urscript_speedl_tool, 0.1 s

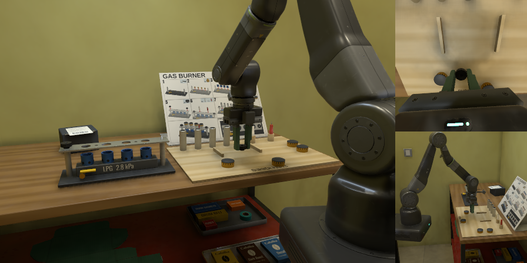R 135 269 898, 0 100 0, 93 0 37, 26. Base. Camera 325, 0 24 97, 100 1 0

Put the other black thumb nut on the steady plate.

speedl(in_tool([0.034, -0.130, -0.084, 0.02, 0.08, -0.65]), a=5)
rq_move(214)
set_base([0.000, 0.000, 0.00])
